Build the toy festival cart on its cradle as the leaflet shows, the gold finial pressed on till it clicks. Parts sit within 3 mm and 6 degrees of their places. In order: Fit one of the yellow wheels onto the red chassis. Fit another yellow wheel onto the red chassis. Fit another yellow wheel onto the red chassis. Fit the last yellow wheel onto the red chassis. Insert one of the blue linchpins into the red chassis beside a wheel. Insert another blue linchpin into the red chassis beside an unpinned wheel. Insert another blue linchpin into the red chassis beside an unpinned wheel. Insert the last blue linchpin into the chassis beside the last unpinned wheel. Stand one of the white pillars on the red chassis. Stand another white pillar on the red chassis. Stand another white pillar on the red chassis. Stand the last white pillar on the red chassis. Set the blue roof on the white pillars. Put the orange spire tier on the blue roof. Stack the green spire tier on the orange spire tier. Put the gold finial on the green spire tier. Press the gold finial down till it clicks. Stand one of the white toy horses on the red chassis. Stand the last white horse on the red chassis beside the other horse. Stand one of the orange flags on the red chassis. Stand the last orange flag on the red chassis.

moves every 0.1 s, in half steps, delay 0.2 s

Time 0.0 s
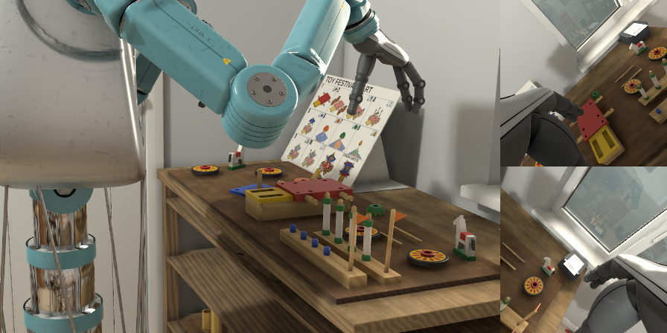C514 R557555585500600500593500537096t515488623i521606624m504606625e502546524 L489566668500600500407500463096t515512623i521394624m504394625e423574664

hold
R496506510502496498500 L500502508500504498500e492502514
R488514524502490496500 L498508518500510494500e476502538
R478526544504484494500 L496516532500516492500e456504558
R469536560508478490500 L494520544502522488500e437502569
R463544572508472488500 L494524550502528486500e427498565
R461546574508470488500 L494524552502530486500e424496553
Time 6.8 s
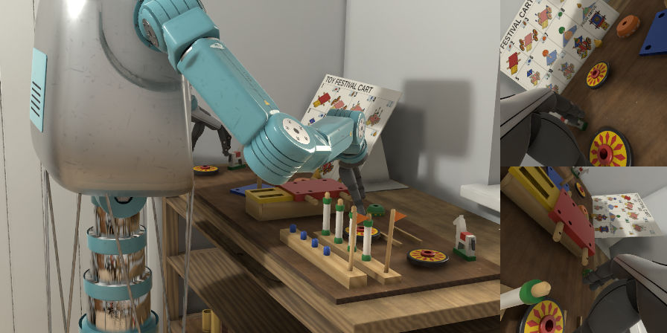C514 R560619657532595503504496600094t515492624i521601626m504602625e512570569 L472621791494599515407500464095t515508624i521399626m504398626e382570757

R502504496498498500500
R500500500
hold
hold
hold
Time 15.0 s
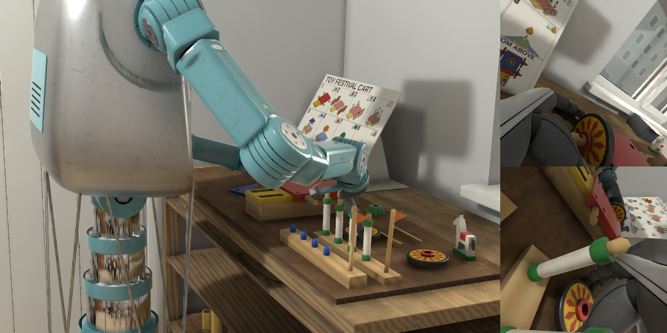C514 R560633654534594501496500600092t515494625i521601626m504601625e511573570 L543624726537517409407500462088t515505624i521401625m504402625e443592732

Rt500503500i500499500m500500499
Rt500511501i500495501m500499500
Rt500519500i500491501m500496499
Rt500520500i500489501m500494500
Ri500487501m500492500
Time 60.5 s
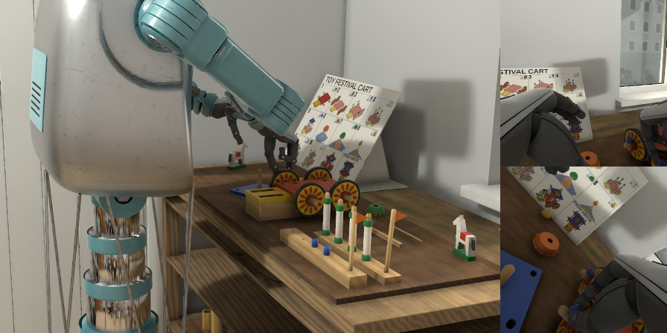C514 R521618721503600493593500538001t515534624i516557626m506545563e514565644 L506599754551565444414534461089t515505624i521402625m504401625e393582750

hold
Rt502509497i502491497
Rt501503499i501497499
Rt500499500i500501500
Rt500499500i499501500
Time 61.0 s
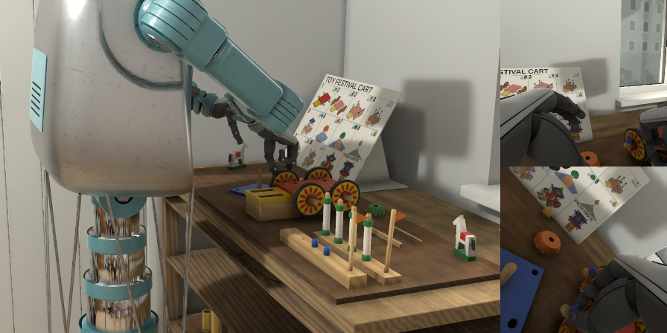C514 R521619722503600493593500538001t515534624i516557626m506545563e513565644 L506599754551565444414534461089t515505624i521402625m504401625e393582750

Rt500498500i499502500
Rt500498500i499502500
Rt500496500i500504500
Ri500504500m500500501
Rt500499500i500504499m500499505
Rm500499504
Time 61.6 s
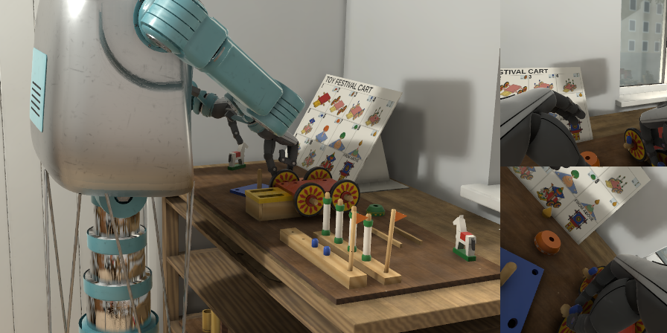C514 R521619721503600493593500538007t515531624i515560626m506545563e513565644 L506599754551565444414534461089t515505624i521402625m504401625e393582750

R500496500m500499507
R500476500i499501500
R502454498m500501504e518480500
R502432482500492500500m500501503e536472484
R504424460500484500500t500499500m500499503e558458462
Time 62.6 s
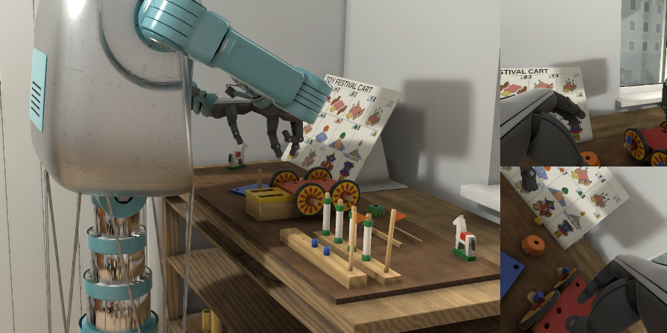C514 R523601708505600494587499550010t515529624i515565625m507543574e527557631 L506599754551565444414534461089t515505624i521402625m504401625e393582750

R513500388498480502500
R513502386498480500500e511476366
R513504386498480500500e499468362
R513504388498480502500e485464360
R513508390498480502500e469460360
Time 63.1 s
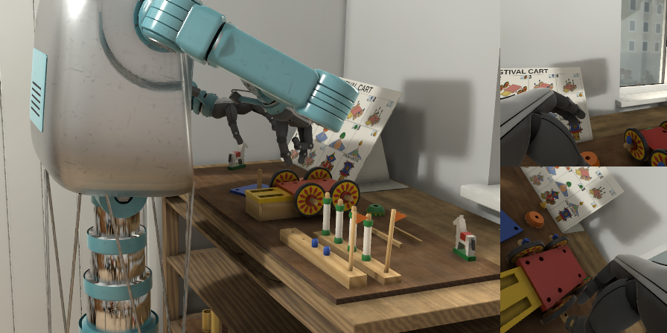C514 R526600681506600494577499563010t515529624i515565625m507543574e534554597 L506599754551565444414534461089t515505624i521402625m504401625e393582750

R513518390500480500500e453456364
R511528392500480500500
R511540396500480502500
R513546400498480502500
R511552404498480500500
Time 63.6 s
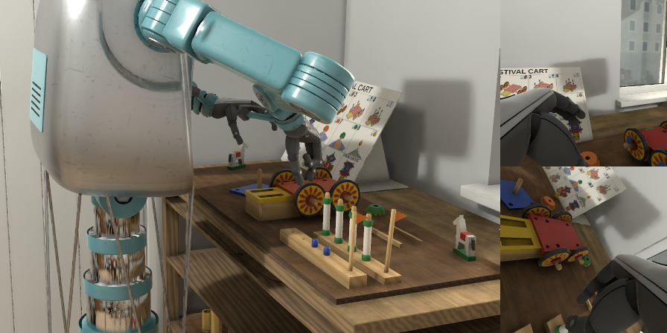C514 R530604649507600495563499578010t515529624i515565625m507543574e525544561 L506599754551565444414534461089t515505624i521402625m504401625e393582750

R511552412500482500500
R509546428500486500500
R506532448500490500500
R502516472
R502506490
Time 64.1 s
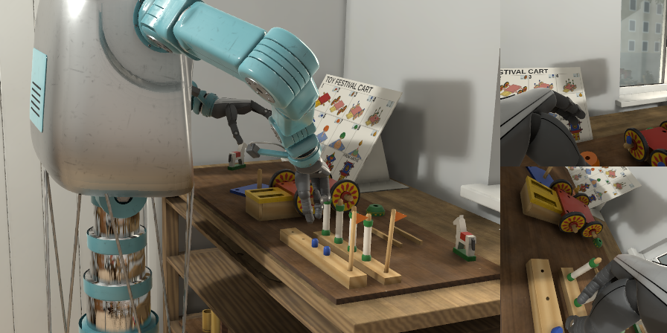C514 R533616627508600495550500587010t515529624i515565625m507543574e509534543 L506599754551565444414534461089t515505624i521402625m504401625e393582750

hold
hold
R500516502
R500532502t500502500i500499500
R500538502500498502500t500504500i500496500
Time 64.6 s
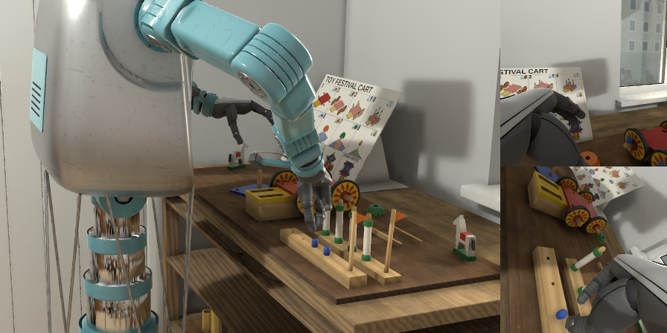C514 R533619622508600496547500588010t515529624i515565625m507543574e507533541 L506599754551565444414534461089t515505624i521402625m504401625e393582750

R500534500
R498522500500500500500t500504500i500496500
Rt500503500i500496500
Rt500503500i500496500
Rt500503500i501496500
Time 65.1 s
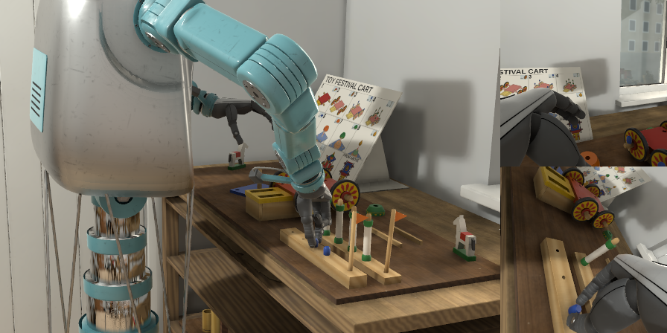C514 R533627622507600496546501589004t515533624i515561625m507543574e509537543 L506599754551565444414534461089t515505624i521402625m504401625e393582750

Rt500502499i500498499
Rt501507498i501493498m500500498
Rt501511496i502489496m500500497
Rt501512496i502489496
Rt501512496i502488496m500500497
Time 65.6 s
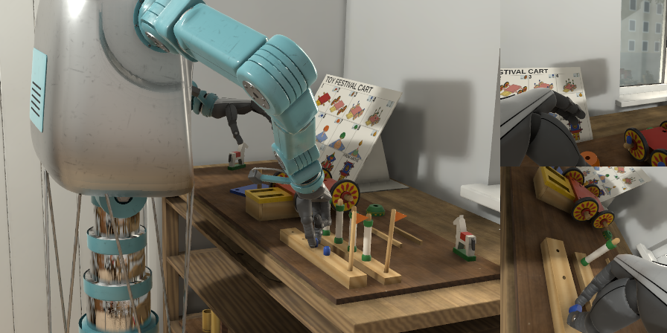C514 R533627622507600496546500589001t515534624i516559625m507543574e509537543 L506599754551565444414534461089t515505624i521402625m504401625e393582750

Rm500500497
Rm500500497
Rm500500497
R500498500
R500486500m500500497
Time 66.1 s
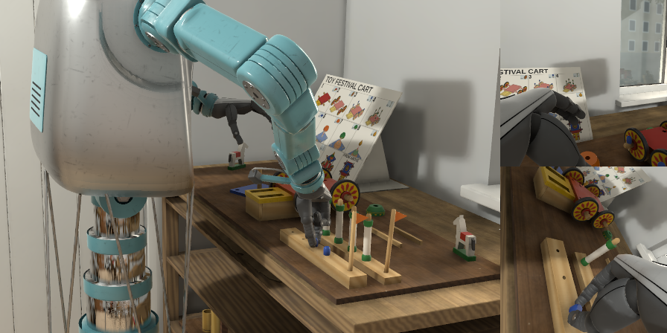C514 R533627622508600496546500589000t515535624i516558625m507543569e509537543 L506599754551565444414534461089t515505624i521402625m504401625e393582750

R500470500
R500460500m500500497
R500454506500502500500
R496454532500510500500
R491456562500518500500m500501498e536516528
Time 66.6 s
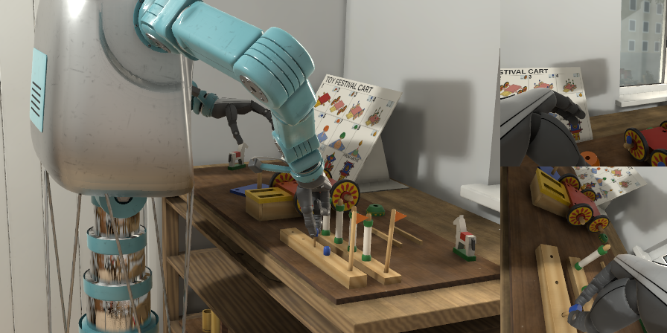C514 R533620622508600496547500588000t515535624i516558625m507544565e508535542 L506599754551565444414534461089t515505624i521402625m504401625e393582750

R489456584500522500500
R493456592500526500500
R507460596500528500500
R525468596500528500500
R545480590500528500500
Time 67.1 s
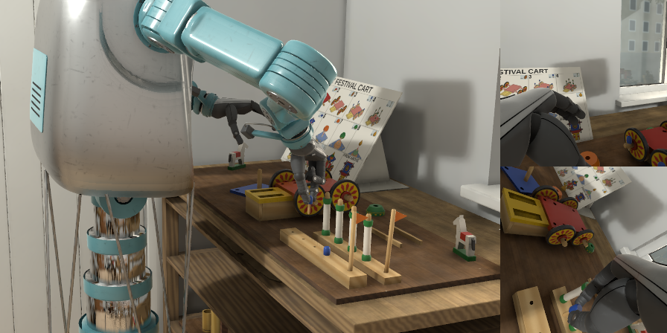C514 R531608641506600495562500578001t515535624i516558625m507545563e518540551 L506599754551565444414534461089t515505624i521402625m504401625e393582750

R559490585500528500500e549522600
R565496583500528498500e541516598
R567502583500526498500
R561508587500526498500
R555510588500526498500
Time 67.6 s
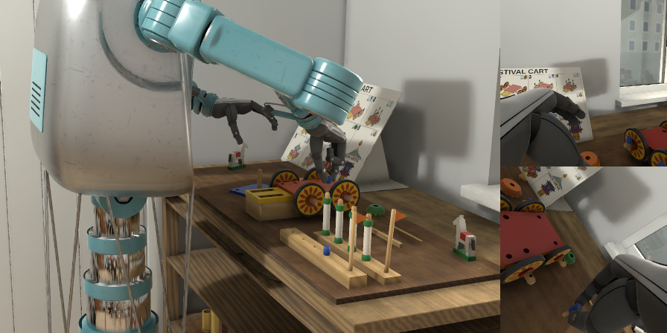C514 R545605664505600493580501560001t515535624i516558625m507545563e532548577 L506599754551565444414534461089t515505624i521402625m504401625e393582750

R545514590500526498500
R535518584500522500500e499512602
R523526562502516498500e493510574
R514532534502508498500
R506526512500504498500
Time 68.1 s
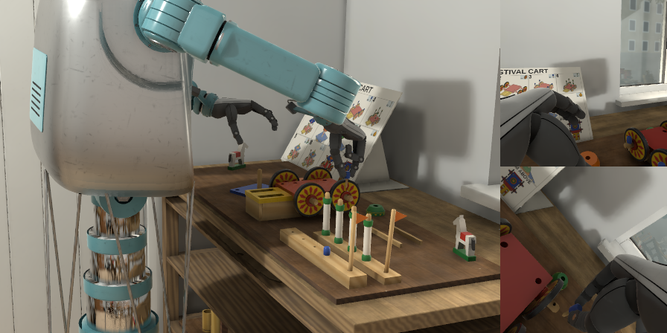C514 R556608685502600491591501542001t515535624i516558625m507545563e535553605 L506599754551565444414534461089t515505624i521402625m504401625e393582750

hold
hold
hold
hold
R500500500502500500500
R500500500506500500500
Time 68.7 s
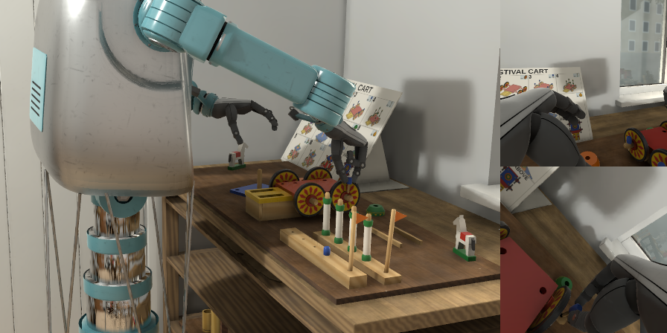C514 R558612690503600491593500538001t515535624i516558625m507545563e534554611 L506599754551565444414534461089t515505624i521402625m504401625e393582750

R500502498508500498500
R500502498508500498500
R500502498508500498500
R500504498
R500508500
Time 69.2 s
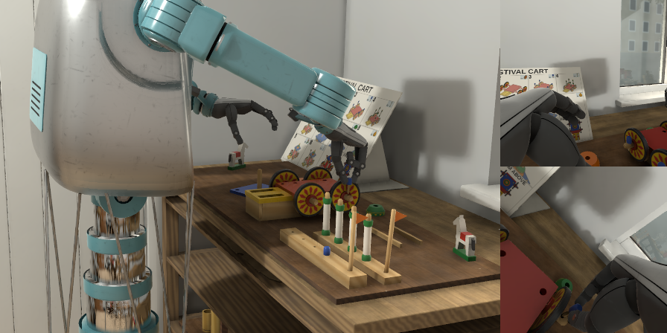C514 R558612690504600497593497538001t515535624i516558625m507545563e534555609 L506599754551565444414534461089t515505624i521402625m504401625e393582750

R500510500
R500510500
R500510500
R500510500
R500510500
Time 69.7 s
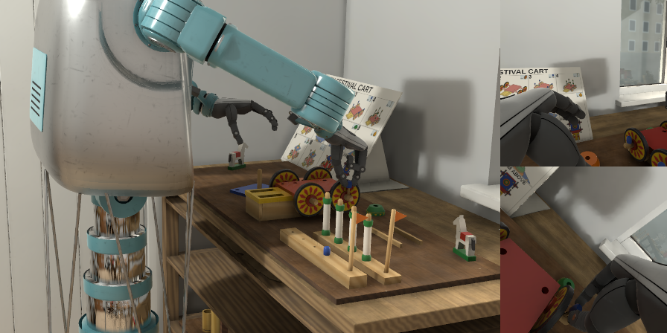C514 R558614690504600498593497538001t515535624i516558625m507545563e533557608 L506599754551565444414534461089t515505624i521402625m504401625e393582750

R500510500
R500510500
R500510500
R500510500
R500510500
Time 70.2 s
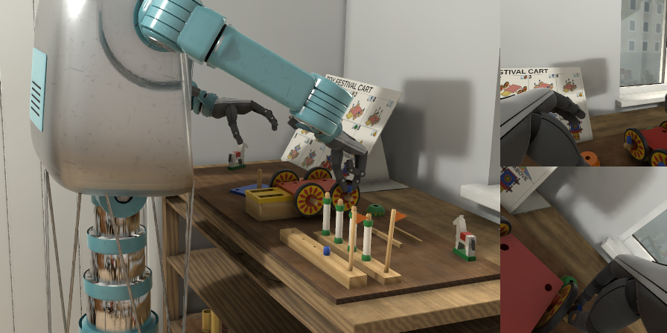C514 R558617690505600498593496538001t515535624i516558625m507545563e532558608 L506599754551565444414534461089t515505624i521402625m504401625e393582750

hold
hold
hold
Rt501506499i501494498
Rt501500500i500499500
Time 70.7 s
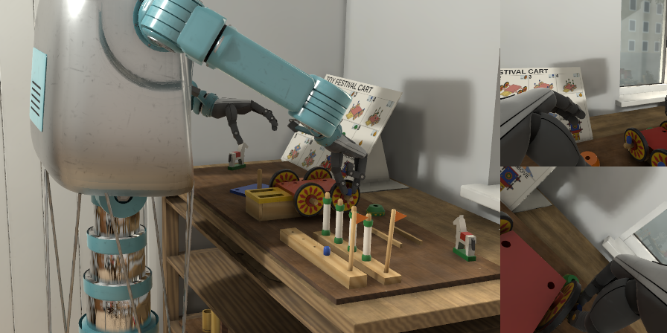C514 R558619690504600498593496538001t515536624i516558625m507545563e532559608 L506599754551565444414534461089t515505624i521402625m504401625e393582750

Rt500499500i500501500
Rt500499500i500502500
Rt500498500i500502500
Rt500497500i500503500
hold
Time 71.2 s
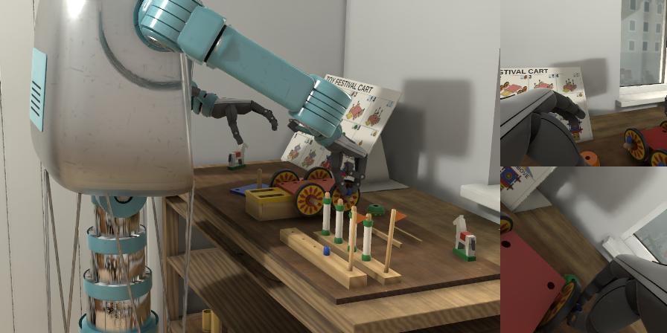C514 R558619690504600498593496538004t515533624i516560625m507545563e532559608 L506599754551565444414534461089t515505624i521402625m504401625e393582750

Ri499503500m500499504
Rt500499500
Rt500499500m499499508
R500488500m499501505
R500466500t500499500m500500503
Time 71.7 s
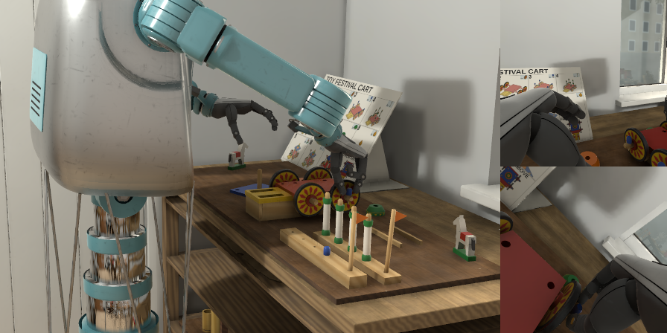C514 R558619689504600498593496538008t515531624i515564626m507544565e532559608 L506599754551565444414534461089t515505624i521402625m504401625e393582750

R496448484500504500500m500500502
R488444454500512502500m500500502e514476462
R483444430498518502500m500500502e512476446
R479444418498522502500m500500502e509476440
R477448412498522502500t500499501i500501500m500500502
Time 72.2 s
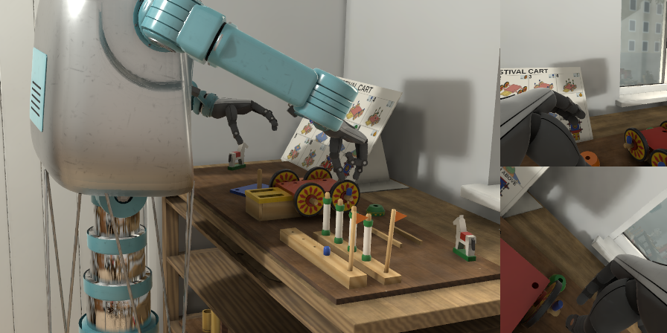C514 R557608683504600498595497532009t515530624i515564626m506543571e534555604 L506599754551565444414534461089t515505624i521402625m504401625e393582750

R477454406496524502500m500500502
R477466402496524502500t500499500
R475478400496524502500
R475492398496524502500
R475504396496524502500e475488422
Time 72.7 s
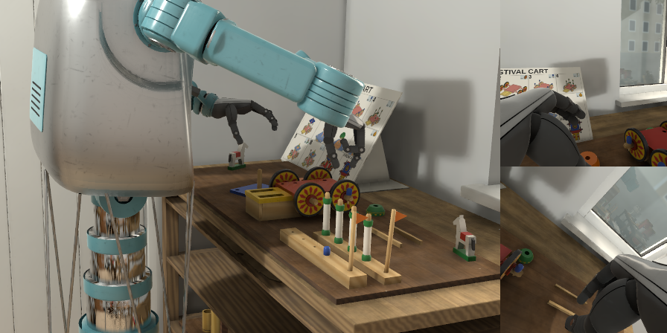C514 R551596659503600496599498513010t515529625i515565626m507543574e534550587 L506599754551565444414534461089t515505624i521402625m504401625e393582750

R475518398496524502500e471486422
R475530402498524502500
R475544408498524502500
R477556412496524502500
R479564420496522502500
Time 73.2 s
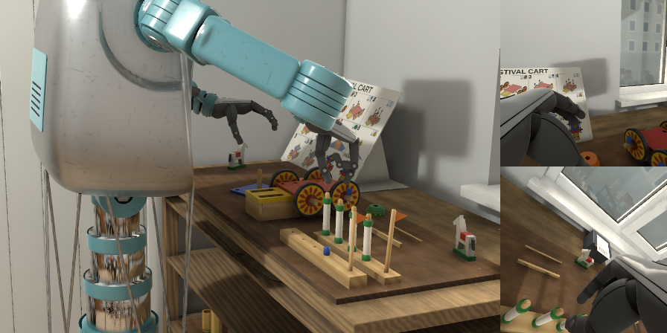C514 R544600632500600494600499491011t515529624i515565626m507543574e527548566 L506599754551565444414534461089t515505624i521402625m504401625e393582750

R483568426498520502500
R485562436498518502500
R488548452498514500500
R492530470498510500500
R496514486
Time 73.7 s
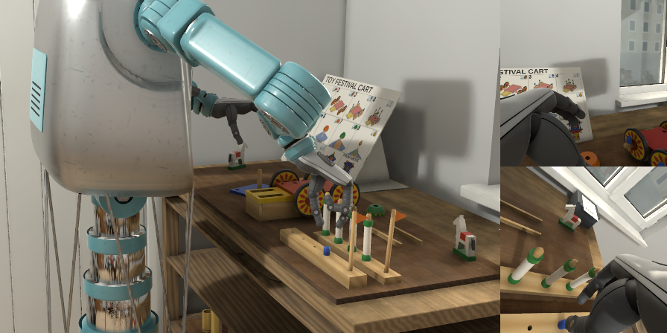C514 R539616613497600492596500473011t515529624i515565626m507543574e516548553 L506599754551565444414534461089t515505624i521402625m504401625e393582750

hold
hold
hold
R500516502
R500532502t500503500i500496500
R498538502t500505500i500494500e504512510
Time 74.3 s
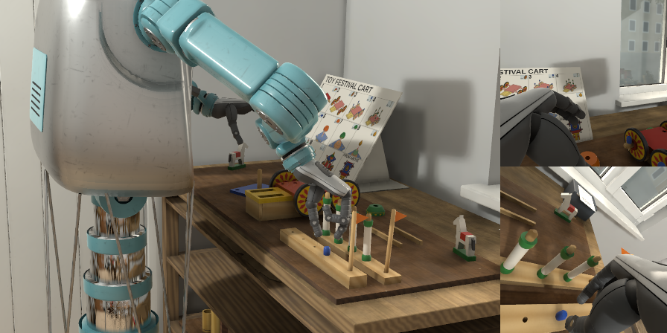C514 R538619610497600492595500470011t515529624i515565626m507543574e514548552 L506599754551565444414534461089t515505624i521402625m504401625e393582750

R500532500i501494500
R500520500t500504500i501494500
Rt500504500i501494500
Rt500502500i500498499
Rt501504499i501494498
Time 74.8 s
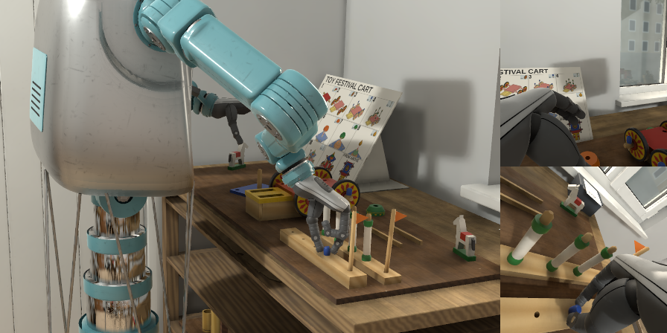C514 R538627610497600492595500470003t515533624i516559626m507543574e515551554 L506599754551565444414534461089t515505624i521402625m504401625e393582750

Rt501509497i502490496m500500497
Rt501513495i502487495
Rm500500497
Rt501513496i502487496m500500497
Rm500500497
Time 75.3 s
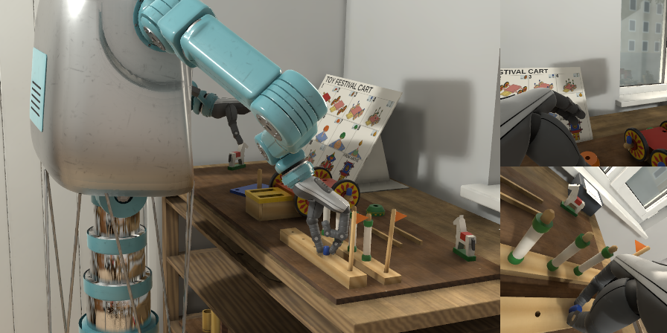C514 R538627610497600492595500470001t515534624i516557625m507543573e515551554 L506599754551565444414534461089t515505624i521402625m504401625e393582750

Rm500500497
hold
Rm500500497
R500498500
R500486500
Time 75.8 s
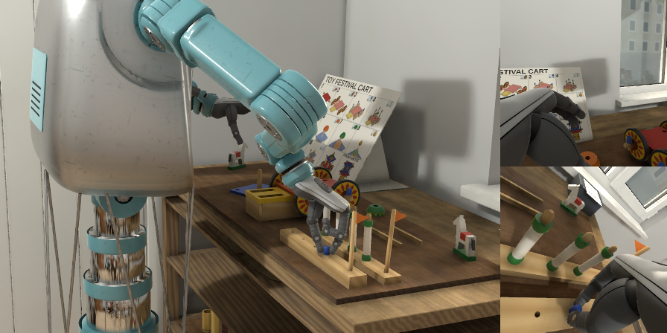C514 R538627610497600492595500470001t515535624i517557626m507543568e515551554 L506599754551565444414534461089t515505624i521402625m504401625e393582750

R500470500m500500497
R500458500
R502452504
R514444522500492500500t502513496i501487495m500501499
R526438542500484500500
